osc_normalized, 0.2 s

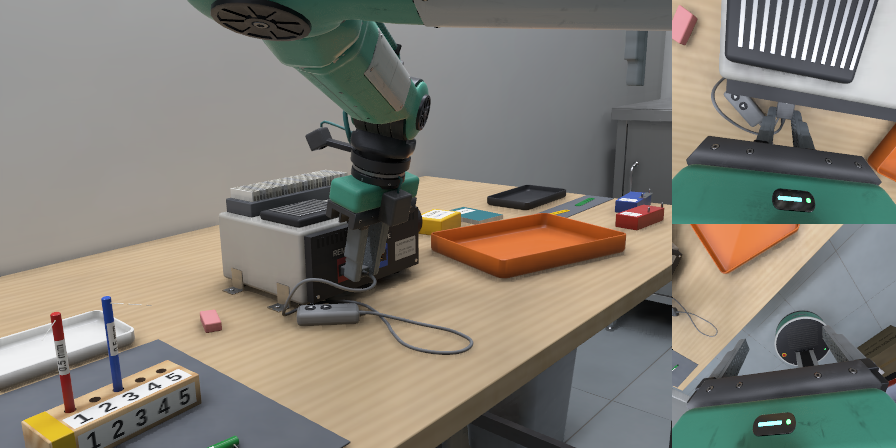R 549 98 1076, 0 0 -100, 0 -100 0, 110. L 628 468 853, 21 13 -97, 55 -84 0, 23. Camera -126 644 1103, 95 -18 -24, -20 -98 -4

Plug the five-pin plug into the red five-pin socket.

[0.000, 0.001, 0.000, 0.000, 0.000, 0.000, -1.00, 0.005, 0.006, -0.001, 0.000, 0.000, 0.000, 0.98]
